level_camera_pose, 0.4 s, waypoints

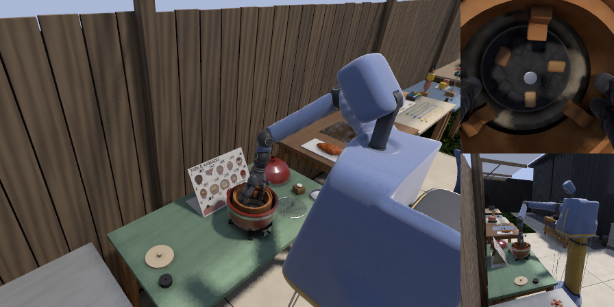R 154 1031 1246, -13 98 -13, -74 -18 -65, 127, tips 0 -75 181, 15 74 181, -15 74 181. Base. Camera 1211, 2 51 86, 100 -3 0
R539758562487598487426482435127t500500500i500500500m500500500 B500500500

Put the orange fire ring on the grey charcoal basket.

R539759562487598488426482435152t500458478i500555470m500555470
